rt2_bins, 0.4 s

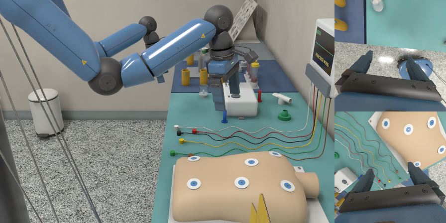R 633 -163 235, 15 1 -99, -62 -78 -11, 94. L 504 376 124, 24 -1 -97, -27 -96 -6, 94. Base. Camera 365 -1042 633, 10 90 -43, 99 -12 -3

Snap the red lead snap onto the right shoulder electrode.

0 128 128 128 128 128 128 0 128 128 128 128 128 128 0 130 109 154
